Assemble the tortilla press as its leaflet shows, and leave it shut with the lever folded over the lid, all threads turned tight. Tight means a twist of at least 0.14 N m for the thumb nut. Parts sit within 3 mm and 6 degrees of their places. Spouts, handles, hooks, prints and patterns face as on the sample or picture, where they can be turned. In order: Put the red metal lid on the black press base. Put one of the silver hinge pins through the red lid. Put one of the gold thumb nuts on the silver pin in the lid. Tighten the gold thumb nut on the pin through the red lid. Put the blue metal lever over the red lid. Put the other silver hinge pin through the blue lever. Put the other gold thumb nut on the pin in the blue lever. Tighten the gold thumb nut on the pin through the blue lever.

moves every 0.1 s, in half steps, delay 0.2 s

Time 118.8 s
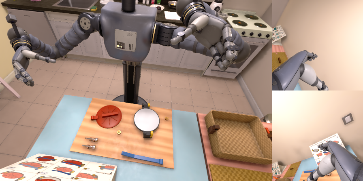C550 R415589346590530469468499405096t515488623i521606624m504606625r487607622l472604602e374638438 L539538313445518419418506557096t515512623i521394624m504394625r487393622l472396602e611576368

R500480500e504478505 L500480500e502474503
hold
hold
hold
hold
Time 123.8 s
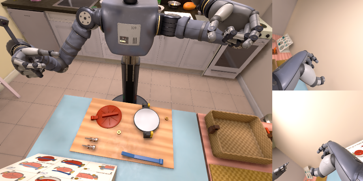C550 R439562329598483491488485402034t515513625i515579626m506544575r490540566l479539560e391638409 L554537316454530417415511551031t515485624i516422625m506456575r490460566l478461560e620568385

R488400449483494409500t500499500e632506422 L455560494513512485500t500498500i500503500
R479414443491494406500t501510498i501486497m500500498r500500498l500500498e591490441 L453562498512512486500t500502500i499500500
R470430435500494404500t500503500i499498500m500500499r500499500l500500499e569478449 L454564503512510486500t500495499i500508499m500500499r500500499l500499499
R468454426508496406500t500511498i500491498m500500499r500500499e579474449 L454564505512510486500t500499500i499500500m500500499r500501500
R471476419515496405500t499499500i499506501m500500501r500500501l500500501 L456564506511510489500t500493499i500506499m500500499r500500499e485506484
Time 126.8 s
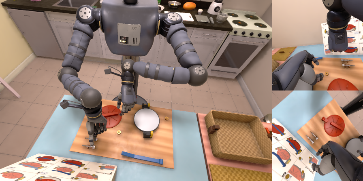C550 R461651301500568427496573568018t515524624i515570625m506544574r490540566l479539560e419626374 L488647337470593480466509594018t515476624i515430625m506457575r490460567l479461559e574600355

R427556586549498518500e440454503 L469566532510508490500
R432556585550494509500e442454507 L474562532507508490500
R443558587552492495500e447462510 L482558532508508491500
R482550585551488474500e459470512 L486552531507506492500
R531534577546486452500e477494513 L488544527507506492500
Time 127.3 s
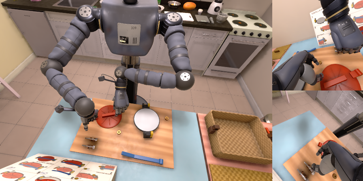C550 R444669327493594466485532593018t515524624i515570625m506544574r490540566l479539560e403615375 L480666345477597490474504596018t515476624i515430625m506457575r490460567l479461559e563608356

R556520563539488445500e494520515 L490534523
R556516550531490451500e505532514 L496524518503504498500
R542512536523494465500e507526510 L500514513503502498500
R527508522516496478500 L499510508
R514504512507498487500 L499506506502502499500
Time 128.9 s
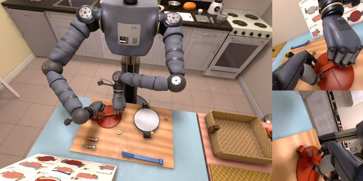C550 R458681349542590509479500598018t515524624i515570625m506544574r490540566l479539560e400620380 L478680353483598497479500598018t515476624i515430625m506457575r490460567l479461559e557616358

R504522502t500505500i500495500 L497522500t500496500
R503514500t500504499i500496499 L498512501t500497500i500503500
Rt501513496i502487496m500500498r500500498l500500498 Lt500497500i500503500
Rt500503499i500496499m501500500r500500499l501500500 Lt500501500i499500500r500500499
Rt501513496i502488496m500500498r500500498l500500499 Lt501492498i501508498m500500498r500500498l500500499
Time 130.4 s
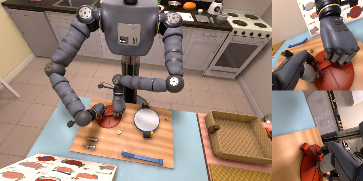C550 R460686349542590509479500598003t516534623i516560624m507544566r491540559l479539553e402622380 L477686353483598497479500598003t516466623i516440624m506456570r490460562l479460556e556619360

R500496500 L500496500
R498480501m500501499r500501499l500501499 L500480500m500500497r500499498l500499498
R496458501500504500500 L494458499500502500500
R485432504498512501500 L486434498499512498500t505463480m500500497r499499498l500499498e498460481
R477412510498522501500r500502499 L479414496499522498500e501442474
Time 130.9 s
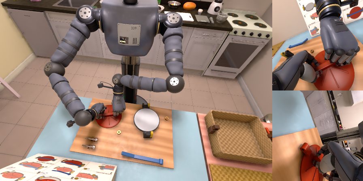C550 R459684349541591509479500598003t516534623i516560624m507544563r490541557l478541551e401622380 L477684353483598497479500598003t515466623i516440624m506456566r491460558l479460553e556618359

R483400513500534500500 L486402491500534500500e522430473
R499402516502544499500 L502402486500544500500m500499499r500498499l500499499e549426478
R525410516500552500500 L524410479500552500500e577420486
R547420515500558500500 L541422474501558502500e602418498
R565436516499560498500 L555436473501562502500e611424513
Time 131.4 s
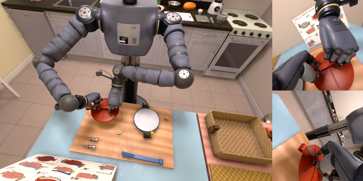C550 R457661352542591496509500600004t516534623i516560624m507545563r490543556l478541551e389615386 L474661350484599501509500600003t515466623i516440624m507456563r490458556l478459551e560603354

R577450514499562498500 L561450474501562502500e611432526
R585464513500562497500e500500500 L566464474501562502500e605440535
R593476509500560497500e511502489 L570476476501562502500e592444541
R599488507500558500500 L571488478500558500500
R599496505499556498500 L571498478500554500500e554444534
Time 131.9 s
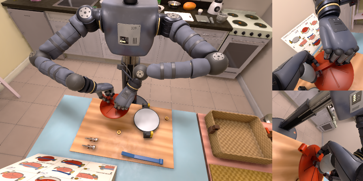C550 R476648354533591474561500579004t516534623i516560624m507545563r490543556l478541551e384613389 L490648343487599511562499579003t515466623i516440624m507455563r490457556l478458551e588584358

R596504504499550498500 L567506482501550502500e539462528
R588512503497546500500 L559510482500544500500e534500524
R587520501497544500500 L559522485500542500500
R591530501499542498500 L561530488500542500500
R591540501499538498500 L564540491500540500500
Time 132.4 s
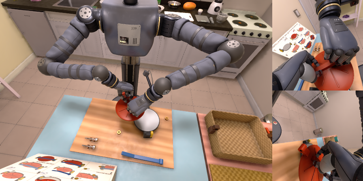C550 R500650354517591462591500542004t515534623i516560624m507545563r490543556l478541551e395618382 L508650338493599515590500543003t515466623i516440624m507455563r490457556l478458551e603575366

R587550501497536500500e589562505 L559550495500538500500
R577556502497530500500 L552558495500534500500
R566562500497526500500 L544562499500528500500
R548554501497520500500 L534554499500520500500
R532536503497512500500 L520536500499512498500
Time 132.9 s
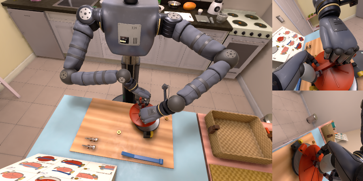C550 R522663353504591459599500510004t515534623i516560624m507545563r490543556l478541551e417632380 L524663335498598517599500510003t515466623i516440624m507455563r490457556l478458551e608588371

R517520502 L510518500499506498500
R508508504498502501500t505536481l500501500 L504506502499504498500
hold
hold
hold
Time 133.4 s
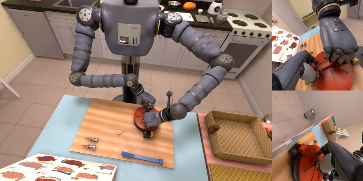C550 R528671353501591458600500501004t516534623i516560624m507545563r490543556l478542551e426639383 L528671335500599517600500502003t515466623i516440624m507455563r490457556l478458551e608594372

hold
R500496503
hold
hold
hold
hold
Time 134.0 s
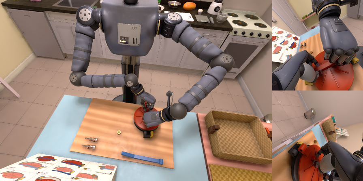C550 R528672353500591458600500501004t516534623i516560624m507545563r490543556l478542551e426639383 L528671335500599517600500502003t515466623i516440624m507455563r490457556l478458551e608594372

hold
L498494504
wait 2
R500496503504500499500 L500502503507500500500
R498500504510500500500 L500508503510500500500
R500506503 L500512503507500500500
R500514503 L500516503e495504496
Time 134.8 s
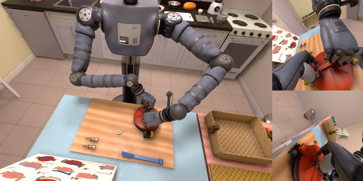C550 R528672353501592460600500502004t516534623i516560624m507545563r490543556l478542551e426639383 L528672335500598520600500502003t515466623i516440624m507455563r490457556l478458551e607595371

R498516504 L500518503e496504498
R498516504 L500516503e496506498
R500514503 L498512501e497506500
R500510503 L498510501500500500500t507463480e497506500
R498504501 L498506501e497504500
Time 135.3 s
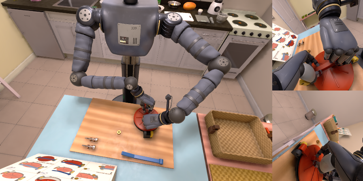C550 R528677353500593462600500502004t516534623i516560624m507545563r490543556l478542551e426640384 L528677335500598522600500502003t515466623i516440624m507455563r490457556l478458551e605597370

R500500503 Le501500502
hold
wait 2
R500500500t503528488i505472487 L501498502t505471487i505527487
R498498501t501510497i502490497 Lt501490497i501510497
R498498501t500499500i500501500 Lt500501500i500499500
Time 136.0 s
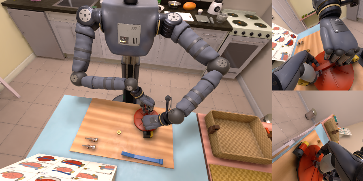C550 R528679353500592462600500501004t516534623i516560624m507545563r490543556l478542551e426641385 L528679335500598522600500502003t515466623i516440624m507455563r490457556l478458551e605598370

Rt500498500i500502500 L500498500t500502500i500498500
Rt500497500i500503500 Lt501503500i501497500
Rt500497500i500503500 Lt500504500i500497500
Rt499494500i499505500m500499505r500498504l501498503 Lt501506500i500495500m500501505r500500503l500502504
Ri499503500m500499506r500499504l500499503 Lt500505500i499497500m500502507r500501503l500501503
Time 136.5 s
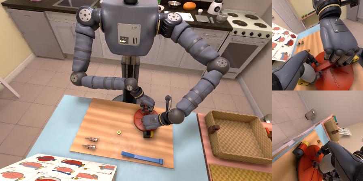C550 R528678353501592462600500502008t516531624i516563625m507545563r490543556l478542551e426640385 L528679335500598522600500502008t515469624i516437625m507455563r490457556l478458551e605598370

Rt499497501m500500507r500498507l500499504 Lt500503501m500502507r500502507l501502506
Ri499501501m500500506r500499504l500499502 Li500499501m500500503r500501504l501500503
Rm499500505r500500503l501498504 Li500499501m500500502l500500503
Rr500500502 L500500500m500500502r500500502l500500502
Rm500500502r500500502l501499504
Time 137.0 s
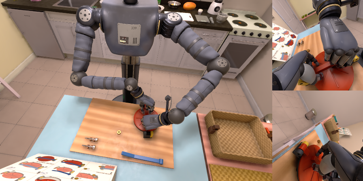C550 R528678353501592462600500502016t515525624i515568625m507544570r490541562l478540555e426640385 L528679335500598522600500502015t515475624i515432625m507457570r490459562l479460556e605598370

Rr500500502l500500502 Lm500500502r500500502
Rm500500501r500500502 L500500500r500500502l500500501
Rr500499501 Lm500499502
R500490503 Lt500499500i500501500
R499470506 Lr500501501l501501501
R491452504506504498500 L500490500
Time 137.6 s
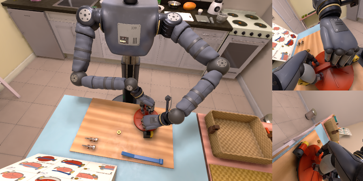C550 R528678353500592462600500502016t515525625i515568626m506543574r490541566l478539559e426640385 L528679335500598522600500502016t515475625i515431626m507457573r490459565l478460559e605598370

R476440501515512491500 L500470497
R445444494525522486500 L490458493500490503500
R408458485534532482500 L471460489498472507500
R380474479540536480500 L442470484496456511500e504480499
R368488475541536478500 L412482474494444512500e483476481
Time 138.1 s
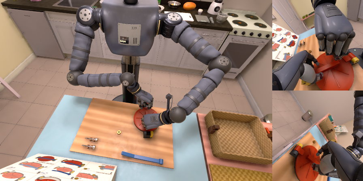C550 R522666354503596472600494492016t515525625i515568626m506543574r490540566l478539559e421638384 L527674334498598522600501505015t515474625i516432626m507457574r490460566l479461560e606596371

R387498478534530482500 L408490475494448512500e468470469
R426504486521520489500 L435496484496466511500e468476472
R458506492514512495500 L461498489498478507500
R470506493510510497500 L473500491498480504500
R470504493509510496500 L471502492498482504500e466472476
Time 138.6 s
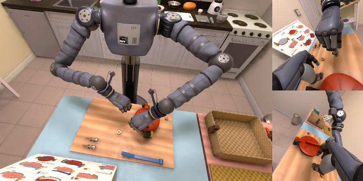C550 R493663350516599500591485461016t515525625i515568626m506543574r490540566l478539559e396634396 L508669329481597513589511544015t515474625i516432626m507457574r490460566l479461560e601590366

R464504492511508494500 L465500494499484506500e476498485
R462506494511508494500 L462500496499484506500e490530497
R461506492511510494500 L461500492498482504500e502562509
R444510490517516492500 L449506486498472507500e492604516
R423516486524520489500 L429508479495460509500e473630521
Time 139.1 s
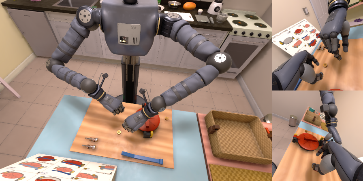C550 R484665348521597508586485452016t515525625i515568626m506543574r490540566l478539559e389632401 L498669327475596509580515557015t515474625i516432626m507457574r490460566l479461560e595587361

R407522483527524487500 L412510474493454510500
R389532480532530483500 L396514469493446513500
R379540477535534480500 L387520468494440515500
R394544480534532482500 L398526472494442515500e375602531
R419544486531526484500 L420528478494450512500e389564522
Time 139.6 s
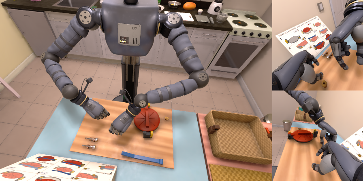C550 R463670345535590524573489432016t515525625i515568626m506543574r490540566l478539559e380628412 L478672321466594495553524581015t515474625i516432626m507457574r490460566l479461560e583619366

R451538492521518489500 L451524485496464508500e422538517
R479528496514512495500 L476520491496478505500
R493516498506506498500 L492512496497488502500
R498506501504504499500 L497506500
R500502500
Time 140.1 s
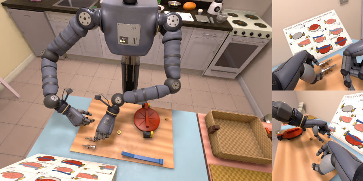C550 R444680342553577534555499417016t515525625i515568626m506543574r490540566l478539559e378628417 L459678315463590477516530594015t515474625i516432626m507457574r490460566l479461560e559636372

R500502500500500500500 L498500501500500500500
R500500500 L500500500
hold
hold
hold
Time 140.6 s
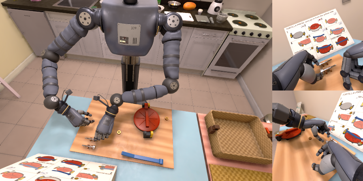C550 R444681342554576535554500416016t515525625i515568626m506543574r490540566l478539559e378629417 L458679315463590476513531594015t515474625i516432626m507457574r490460566l479461560e558637372

L498512497
L495524494
L494526495
L494524495
L494522495
L496518495
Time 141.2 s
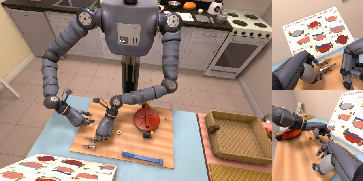C550 R444680342554576535554500416016t515525625i515568626m506543574r490540566l478539559e378629417 L458682313463590476513531594015t515474625i516432626m507457574r490460566l479461560e556638373

L499510496
hold
hold
Lt500495500i500505500
Lt500491498i500510498m500500499r500500499l500499499
Lt502478493i503522492m500500497r500500497l500500498
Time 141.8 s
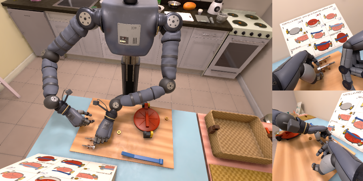C550 R444680342554576535554500416016t515525625i515568626m506543574r490540566l478539559e378628417 L457686312463590476513531594015t515474625i516432626m507457574r490460566l479461560e554639374

Lt503471489i505528488l501500497
Lt502475490i504524490m500500497r500500497l501500497
Lt504465483i507533483m500500497r500500497
Lt505463481i505536480m500500497r500500497l500500497
L499500506500500500500i501537478m500500497r500500497
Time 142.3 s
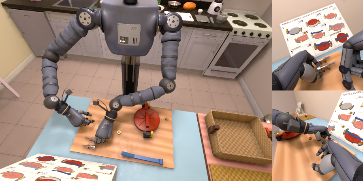C550 R444680342554576535554500416016t515525625i515568626m506543574r490540566l478539559e378629417 L457686312463590476513531594005t516467624i518439625m507457571r490460563l479461557e554639374

L500500503m500500497r500500497l500500498
L500500500t506463481m500500497r500499497l500499498
Lm500500497
Rt500499500i500501500 L500496500m500500497l500499498
L501480502m500499498r499499499
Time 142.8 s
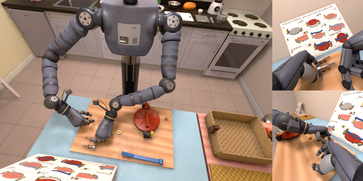C550 R444680342554576535554500416016t515525625i515568626m506543574r490540566l478539559e378629417 L457686312463590476513531594004t515466623i516439625m507456566r491460559l479461553e554639375

L505458504e515484486
Rt500499500 L521436511495498504500e536484488
L543422523491496504500t507463480r500499499l500499499e559490495
L572426541488496504500e584498511
R504498499 L595438555488496504500e605502528
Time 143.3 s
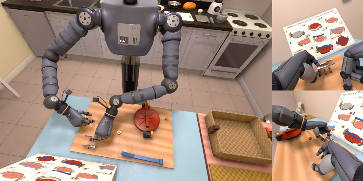C550 R444680342554576535554500416017t515524625i515569626m506543574r490540566l478539559e378628417 L459678313462589474512532594004t514466623i516439625m507456563r490459557l478460552e558637373

R517496492 L610456564488496507500e615504545
R534492482500502500500 L614470566486496505500e617500557
R560486467502502499500 L615482568486496505500e617492567
R582484452 L618488568486496505500e614484576
R601486445 L618496568488496504500e611474586
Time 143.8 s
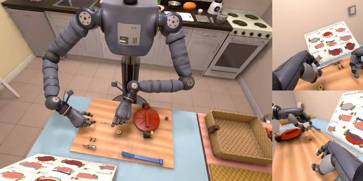C550 R448680340555576535554500416018t515524625i515569626m506543574r490540566l478539559e380629415 L484663327459583462507544590004t515466623i516439625m507455563r490458556l478459551e585637381

R607488443 L618502568488494504500e606462592
R604496448 L616508570486494505500e600450595
R591506458498500501500 L615514571486496505500e592436593
R562516475497500502500 L612522570486496505500e581426586
R533518490 L611528569486496505500
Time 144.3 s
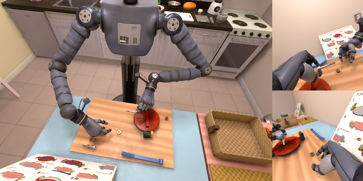C550 R474677325555576536554501416018t515524625i515569626m506543574r490540566l478539559e395634398 L515661345458576450500555584004t515466623i516439625m507455563r490458556l478459551e615628404

R514514499 L608538568485496504500
R504508499 L603546565485494504500
L587560557488496504500
L565570546488496504500
L536560528490496503500
